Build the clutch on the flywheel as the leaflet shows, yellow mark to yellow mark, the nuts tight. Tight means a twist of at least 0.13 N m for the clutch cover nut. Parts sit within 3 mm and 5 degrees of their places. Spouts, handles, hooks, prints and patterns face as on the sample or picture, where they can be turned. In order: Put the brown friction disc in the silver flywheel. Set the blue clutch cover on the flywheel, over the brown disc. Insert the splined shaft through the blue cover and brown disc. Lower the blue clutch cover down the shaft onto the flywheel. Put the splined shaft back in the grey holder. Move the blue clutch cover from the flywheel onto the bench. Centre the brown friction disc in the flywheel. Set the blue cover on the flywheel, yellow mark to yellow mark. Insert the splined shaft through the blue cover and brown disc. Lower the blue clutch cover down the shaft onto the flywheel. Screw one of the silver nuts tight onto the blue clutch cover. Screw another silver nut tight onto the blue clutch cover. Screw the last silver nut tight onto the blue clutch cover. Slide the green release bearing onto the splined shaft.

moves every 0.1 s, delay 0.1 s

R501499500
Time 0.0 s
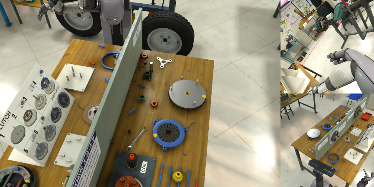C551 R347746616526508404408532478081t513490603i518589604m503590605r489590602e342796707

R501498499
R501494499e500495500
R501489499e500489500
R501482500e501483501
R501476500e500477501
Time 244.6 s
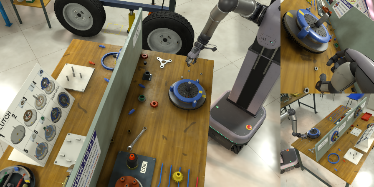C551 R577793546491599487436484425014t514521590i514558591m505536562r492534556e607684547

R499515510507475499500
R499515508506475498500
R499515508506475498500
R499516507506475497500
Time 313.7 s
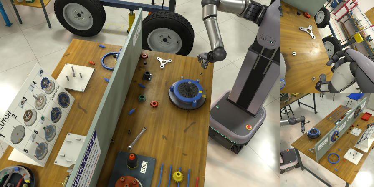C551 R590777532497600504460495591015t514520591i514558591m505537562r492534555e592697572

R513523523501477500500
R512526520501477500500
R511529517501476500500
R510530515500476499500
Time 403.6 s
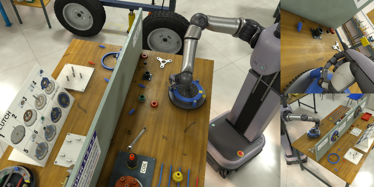C551 R545791503499600505487495599003t514527590i516547592m506538553r492536547e573705532

R503499497500570499500
R502499497500569500500
R502499497500569500500
R501499497500569500500
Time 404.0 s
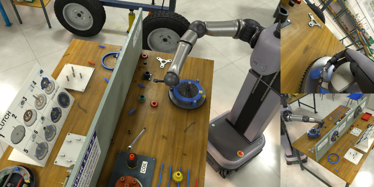C551 R546791502503600504559495581003t514527590i516547592m506538553r492536547e572713529

R501499497500569500500
R500499498500569500500
R500499498500569500500
R500499498500569500500
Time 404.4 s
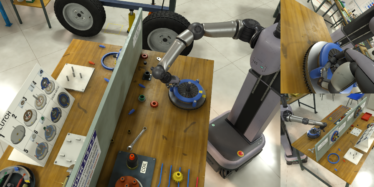C551 R545791501505600500598495518003t514527590i516547592m506538553r492536547e572717536

R500499499500569499500
R500499499500569499500
R500499499500566499500
R500499499500548499500
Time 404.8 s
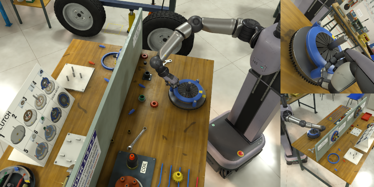C551 R545791501504600497584495446003t514527590i516547592m506538553r492536547e574716552

R501499499500528499500
hold
hold
hold
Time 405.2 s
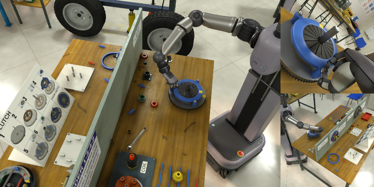C551 R545791501504600496568494427003t514527590i516547592m506538553r492536547e575715558

hold
R502498499500500501500t501504499i500497499
Rt500499500i500499500
R501499499500498501500t500498500i500502500
R501500500500491500500t500497500i500503500
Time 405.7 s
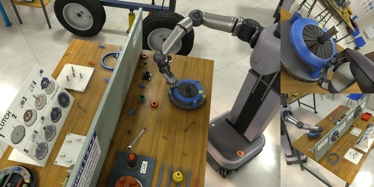C551 R545791501504600496567495426005t514526590i515547592m506538553r492536547e576715559

R501500500501472500500t500497500i500504500
R501500500501452500500t500494501i499508500m500499502r500499502
R502499499500436500500t500498500i499507499m500499505r500499504
R502499499500429500500t500501500m500498506r500498505
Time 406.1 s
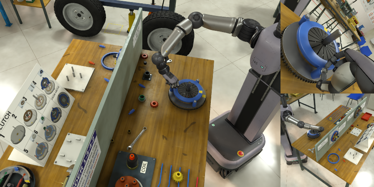C551 R545792501504600498591495460013t514520591i515555592m506537555r492535549e573717548

R503499500500427500500m500499506r500499505
R503498500500427500500m500500505r500499505
R503499501501427500500
R502498501501427500500
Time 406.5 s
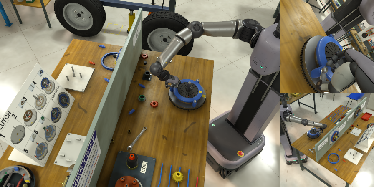C551 R545792501504600501596496528011t514523591i514557591m506536561r492534554e572717533

R501499501501426500500
R501498501500426500500
R501499501500426500500
R501499501500427500500
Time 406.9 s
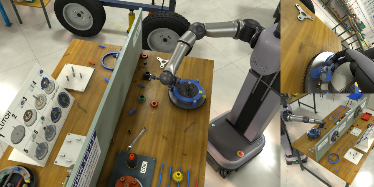C551 R545792502502600504546495589011t514523591i514557591m506537562r492533555e573711530

R501499501501427500500
R500498501501427500500
R500498500500426500500
R500498500500426500500e506478535
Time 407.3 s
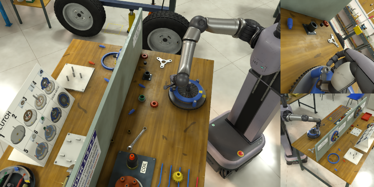C551 R545791502498600505467495594011t514523591i514557591m506537562r492533555e574702535

R501499499500426500500
R501499499500427500500
R501499498500427500500
R501499498500427500500e515495557
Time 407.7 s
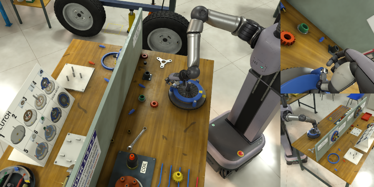C551 R544791502496600502409495542011t514523591i514557591m506537562r492533555e576697548

R502499498500426500500
R502499498500426501500
R501499498499426501500
R501499498499426501500t501502500i500498500
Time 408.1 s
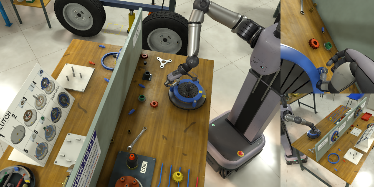C551 R544791502496600498407496463011t514523591i514557591m506537562r492533555e582695564

R501499498500426500500t500502499i500498499
R502499499500430500500t500502500i500497500
R502499500500447500500t500499500i501496501
R502500500500468499500i500496501
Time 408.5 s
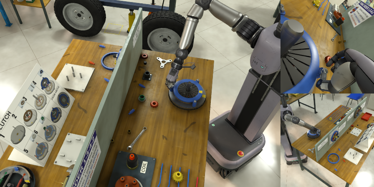C551 R544791501498600495467495406009t514524590i515554591m506537562r492533555e582694564

R502500500500488499500i500495500
R502499499500503500500i500495500
R501499499500526500500i501495500
R501499500500547500500i501495500
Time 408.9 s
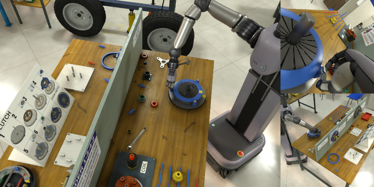C551 R544791501499600495475495403008t514523591i515549592m506537562r492533555e582694564

R501499501500564500500t500501500i500499499e504502510
R502499502500571500500t500504499i500498498m500500499r500500499
R503499503501573500500t501507497i501496496m500500497r500500498
R502500503501574500500t501507497i501494497r500500497
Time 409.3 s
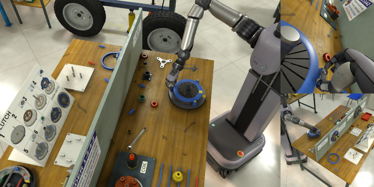C551 R544791501496600496421495439005t514524590i515547591m506537562r492533555e582696565

R502500503501574500500t501506498i502492497m500500497
R503499502501574500500t501506498i501492497m500500497r500500498
R504499501501574500500r500500498e484509446
R504500501501574500500m500500497r500500498e486515448
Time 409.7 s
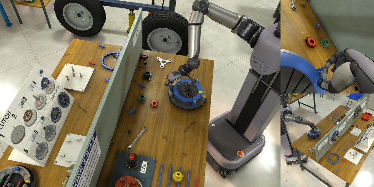C551 R544791502496600500403496526003t515526590i515547592m506537557r492534551e577697551

R505500500501574500500r500500498
R505500499501573500500
R505500498501573500500m500500498r500501498
R505500498501573500500
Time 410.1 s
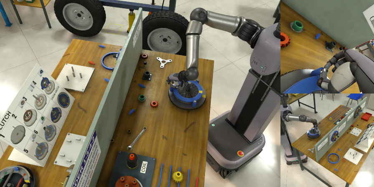C551 R544791502498600504452495588003t515526590i515547592m506537555r492534549e574703537

R504500497500574500500
R504500497500574500500m500501499r500501499
R503500496500574500500
R502499496500574500500
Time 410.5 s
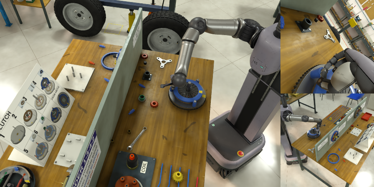C551 R546792502502600505530495595003t515526590i515547592m506537553r492535548e573711530

R501499496500574500500t499505498m500500499r500501499
R500499497500574501500
R499499497500574501500
R499499497500574501500
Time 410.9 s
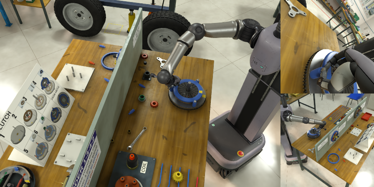C551 R546792501505600502590495544003t515526590i516546592m506537553r492536547e572717532

R498499498500574501500
R498499499500574500500
R498499499500575500500
R498499499500571500500
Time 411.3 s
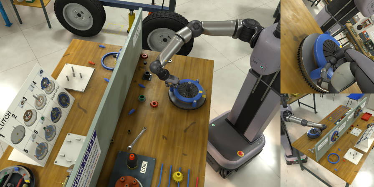C551 R546792501505600499597495475003t515526590i516546592m506537552r492536547e573718547

R498499499500552500500t500503498i501496497
R499498499499530500500t500501499i501497498m500500501
Rm500500502r500500501
R500499499500504500500
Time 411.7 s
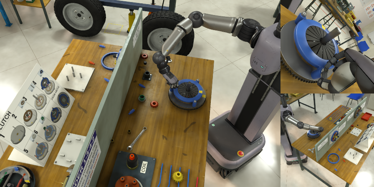C551 R545792501504600496570495428003t514526590i516547592m506537553r492536547e576716559

Rr500499502
Rt499502499i500495497
Rt499501499r499500500
R500499500500500500500t500501500i501498499r500500499
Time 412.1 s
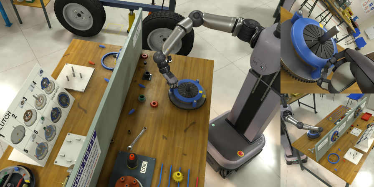C551 R545792501504600496568495427003t514526590i515547592m506537554r492535549e576716559

R500499500500501500500t501500500i501500500
R500499500500500500500t500498500i500502500
R500499500500497500500t500497500i500503500
R501500500500483500500t499496500i499504500
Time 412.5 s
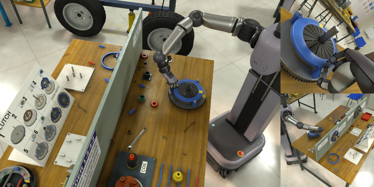C551 R545792501504600496568495427007t515524590i516549592m506537554r492535548e576716559

R502500499500462500500t499495500i499508499m500500502r500500502
R502500499500443500500t500499500m500499504r500499505
R503499499500432500500m500499506r500498505
R503498499500428500500i499501500r500499505
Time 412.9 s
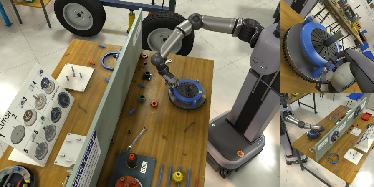C551 R545792501504600498591495460013t514521590i515556591m506537557r492535551e573718546

R503498500500427500500t500501500m499500504
R502498500501426500500r500500502
R502499501501426500500
R502499501501426500500r500500501
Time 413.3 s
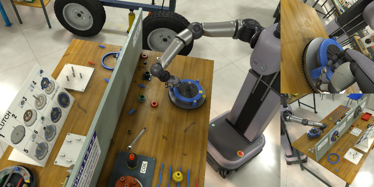C551 R545792501504600501592495538012t514522590i514557592m505536562r492534555e572717532

R502498501500426500500
R501498501500426500500
R501498501500426500500
R500499501500427500500
